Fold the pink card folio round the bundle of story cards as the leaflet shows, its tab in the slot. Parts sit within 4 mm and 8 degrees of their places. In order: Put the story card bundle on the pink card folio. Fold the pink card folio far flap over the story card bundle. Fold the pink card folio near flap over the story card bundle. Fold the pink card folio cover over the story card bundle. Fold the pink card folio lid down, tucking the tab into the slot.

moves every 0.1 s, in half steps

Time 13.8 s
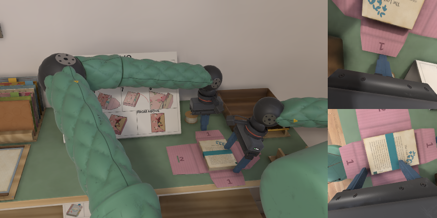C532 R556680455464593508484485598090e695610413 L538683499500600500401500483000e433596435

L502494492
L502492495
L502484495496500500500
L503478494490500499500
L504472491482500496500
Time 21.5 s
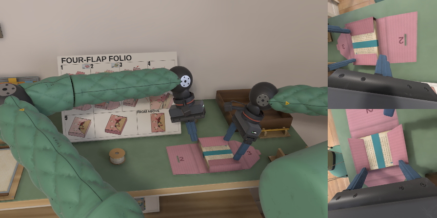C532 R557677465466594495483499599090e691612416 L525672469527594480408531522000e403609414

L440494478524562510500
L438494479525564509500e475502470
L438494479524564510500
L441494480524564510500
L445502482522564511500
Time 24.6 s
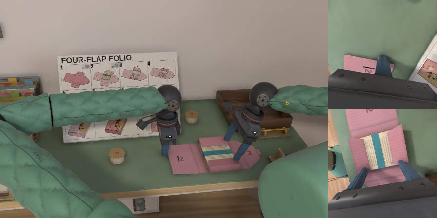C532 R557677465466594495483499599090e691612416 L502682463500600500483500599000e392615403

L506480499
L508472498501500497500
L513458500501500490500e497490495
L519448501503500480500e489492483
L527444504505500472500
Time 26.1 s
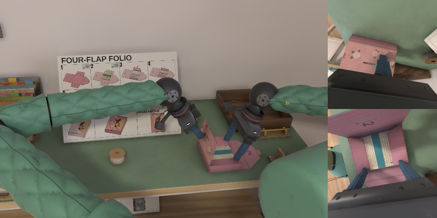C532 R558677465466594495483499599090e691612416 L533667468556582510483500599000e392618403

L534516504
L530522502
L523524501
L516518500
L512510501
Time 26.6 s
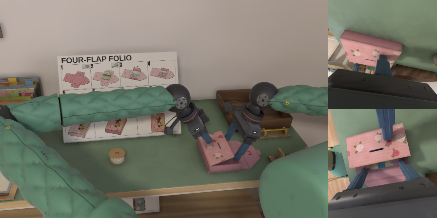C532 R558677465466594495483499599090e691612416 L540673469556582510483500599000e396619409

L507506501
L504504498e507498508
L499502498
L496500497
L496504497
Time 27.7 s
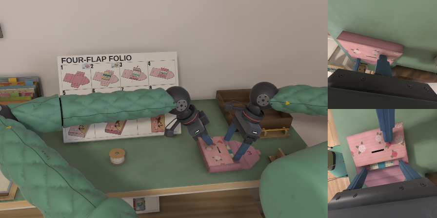C532 R558676465466594495483499599090e691612416 L540674469557581510483500599000e396619409

R509466495
R503484496
hold
hold
hold
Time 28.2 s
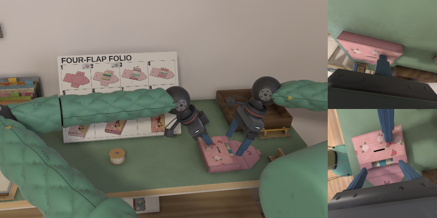C532 R559672464466594494483500599090e692610415 L540674469557582510483500599000e396619408

R515492503509474495460
R528486510517448493460e495502503
R533482514520438491460
R533484514519438490463
R532486512518438490500
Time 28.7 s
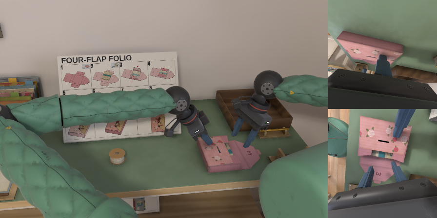C532 R565669467475597495443490581050e692609415 L540674469557582510483500599000e396619408

R529492512517440493500
R528498514517436493500e496508505
R527504513514436492500
R525508512511436492500
R526512513512434493500
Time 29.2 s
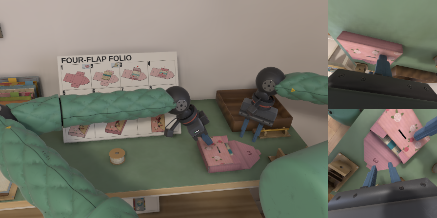C532 R572670471485599496407487534033e693611415 L540674469557582510483500599000e396619408

R524514514512434493500e496514505
R525520512512440493500
R518536508509454495500
R512552505504470495500
R505542502
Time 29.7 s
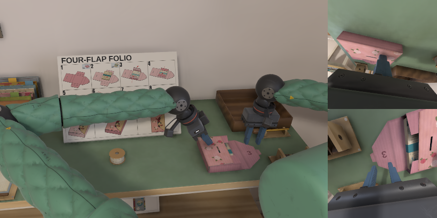C532 R577679474491600498402491485033e693616416 L540674469557582510483500599000e396619408

R502522499502496499500
R502506499
R501504497
hold
hold
R498500496
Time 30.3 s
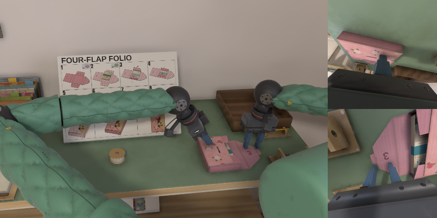C532 R578682474492600499402492483033e693617416 L540674469557582510483500599000e396619408

R496498497
R494498497
R491498496
R495494496
R499492498
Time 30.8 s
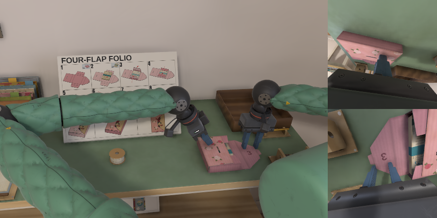C532 R576682474492600499402492483033e692617416 L540674469557582510483500599000e396619408

R499490498
R501492497
R505496497
R509498500
R507502501
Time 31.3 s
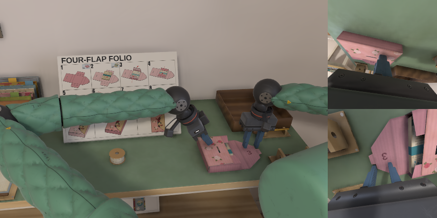C532 R577681474492600499402492483033e693617416 L540674469557582510483500599000e396619408

R502506499
R496504497
R494498497
R495494496
R499490498
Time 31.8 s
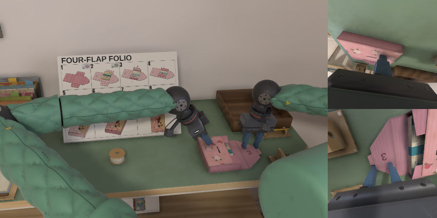C532 R576682474492600499402492483033e692618416 L540674469557582510483500599000e396619408

R499484498
R498476496
R493464495e489486506
R485456494499500503500e485480506
R477450495498500508500
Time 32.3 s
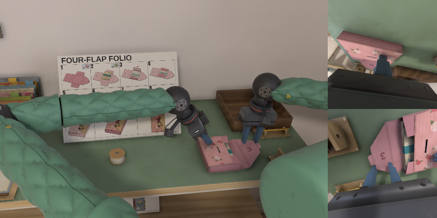C532 R574675474491600499402491483033e691613417 L540674469557582510483500599000e396619408

R468452492497500515500
R461454491498500517500
R466464491498500513500
R504492498501500497500
R547520507504500482500
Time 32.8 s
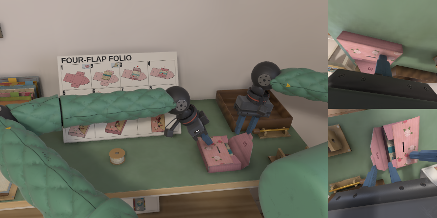C532 R568666473484599497403484484033e690612417 L540674469557582510483500599000e396619408

R564534504505500477500
R557536496505500477500
R539528479502500483500e505496497
R520514466501500493500e509500495
R510506472e507502496
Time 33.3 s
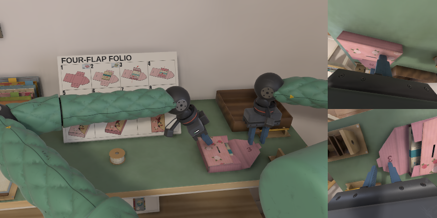C532 R580674470500600500401500483033e693610415 L540674469557582510483500599000e396619408

R503502485
hold
R501500497
hold
hold
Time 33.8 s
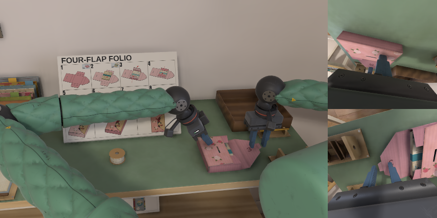C532 R580675468500600500401500483033e694610414 L540674469557582510483500599000e396619408

hold
R495506496502500499500
R491514496502500495500
R493524495502500483500
R496526497506500474500
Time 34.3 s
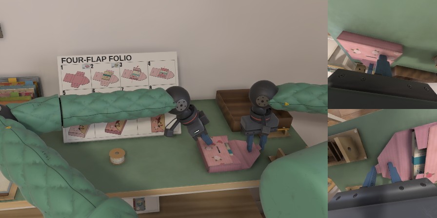C532 R579680468509600501402509483033e690609416 L540674469557582510483500599000e396619408

R494516497505500479500
R491504496502500487500
R493498495
R494500497499500503500
R494500497499500510500
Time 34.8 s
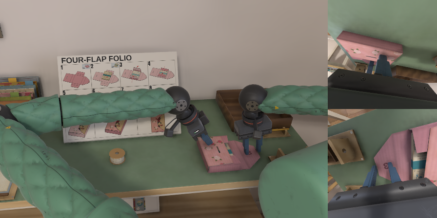C532 R577681467516599503403516483032e684607419 L540674469557582510483500599000e396619409

R494502497499500514500
R494502497497500520500
R496502497495500523500
R499504498497500520500
R502502499
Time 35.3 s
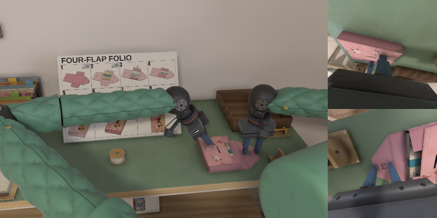C532 R576682467499600500401499483032e691614417 L540674469557582510483500599000e396619408

R506496499502500495500
R512490501502500483500
R514490501
R514494501501500502500
R513502500498500517500
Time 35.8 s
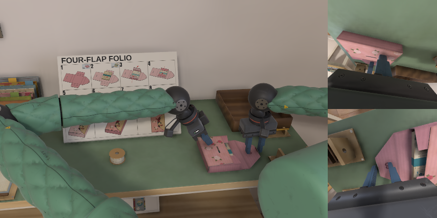C532 R578681468503600501401503483033e691612417 L540674469557582510483500599000e396619409

R505504497495500528500e538538482
R498504496495500521500
R491498496
R491490496
R494480497501500502500
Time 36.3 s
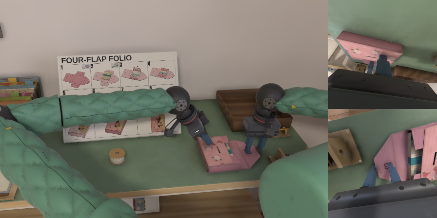C532 R577681467492600499402491483033e696616414 L540674469557582510483500599000e396619408

R494462497499500507500
R486448496497500515500
R477444495495500525500
R468446492495500532500
R457450487494500535500
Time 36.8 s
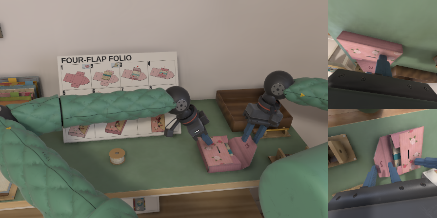C532 R571668466471596495406471484033e699618412 L540674469557582510483500599000e396619408

R446456484494500535500
R438468481495500528500e491534512
R435480481495500523500e482530517
R438494481498500517500e470522521
R446508484499500510500
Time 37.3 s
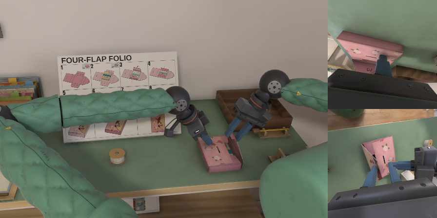C532 R554663462452587492414451485033e696624415 L540674469557582510483500599000e396619408

R458516489
R468520492
R478522494
R485520494 L504504498
R491512496
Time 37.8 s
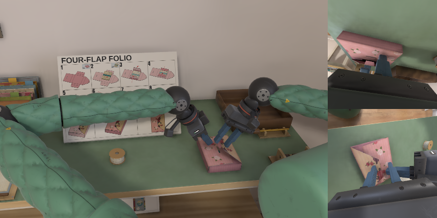C532 R547669461451587492414450486033e691627418 L540674469557582510483500599000e396620408

R495506496
hold
R501500497
hold
L501504497
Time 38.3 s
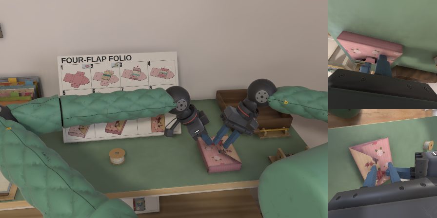C532 R546669460451587492415450486032e690628419 L540674469557582510483500599000e396620408

Le507494508
hold
hold
hold
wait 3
R502500499
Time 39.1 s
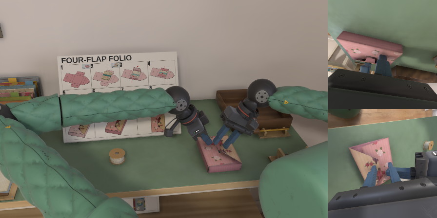C532 R546669460451587491415450486032e691628419 L540674469557582510483500599000e396618408

R502502499
R501504497
R499504498
R499504498
R499504498
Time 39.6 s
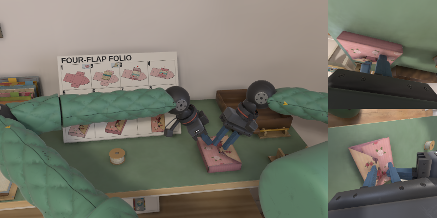C532 R546671461451587491415450486032e690629419 L540674469557582510483500599000e396618408

R499504498
R501506497
R501506497
R501506497
hold
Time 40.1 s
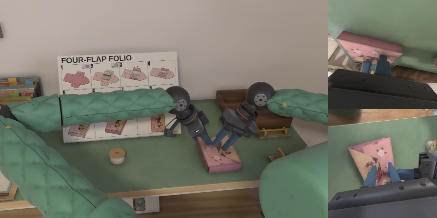C532 R546672461451587492415450486032e690629419 L540674469557582510483500599000e396618408

R501492497
R505478497
R526462502502500492500
R544454506504500486500
R539462504503500489500
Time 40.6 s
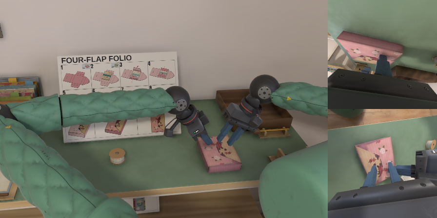C532 R551666461455589493412455485033e692624417 L540674469557582510483500599000e396618408

R523482501501500493500
R509492500
R502496499
hold
hold
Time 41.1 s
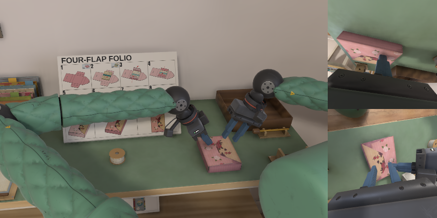C532 R554664462458591493411458485033e693622417 L540674469557582510483500599000e396618408

R523482501502500492540 L483468493499500507540
R546466505502500483540e507462492 L460436490498500513540
R553458505503500480540e506452490 L445422487495500521540
R553458505505500479540e504458491 L432426484496500530540
R553460505504500482538e501458490 L431430485495502532540
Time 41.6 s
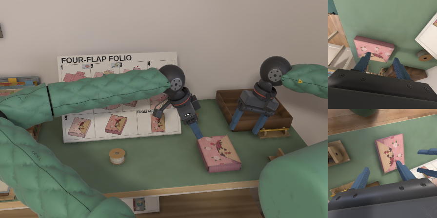C532 R565655463473596496405472484087e695611414 L526658467542591508483499599075e393612403

R549464507502500483500e500462491 L437438489494502531540
R532476505502500487500e496480497 L460458494495500521526
L486482496
hold
hold
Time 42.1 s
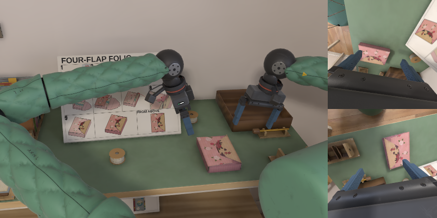C532 R571652465480598496404479484110e696605412 L519651466531595505484500599110e392608401

hold
hold
hold
hold
hold
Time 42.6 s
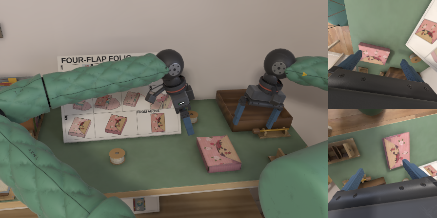C532 R571652464480598497404479484110e696605412 L519651466531595505484500599110e392608401

hold
hold
hold
hold
hold
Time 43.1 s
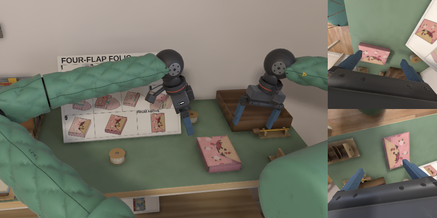C532 R571652464480598497404479484110e696605412 L519651466531595505484500599110e392608401

done
